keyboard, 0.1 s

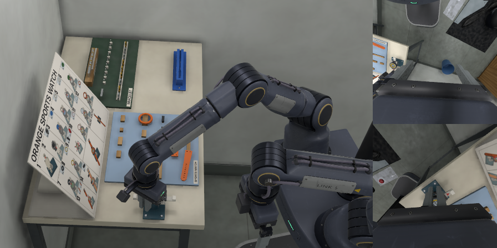R -38 1315 841, 0 100 0, -84 0 54, 8. L 212 1063 640, 0 100 0, 25 0 -97, 110. Base. Camera 1384, 5 75 66, 100 -6 0

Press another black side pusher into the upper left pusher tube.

R> d1 f1 w2 x1
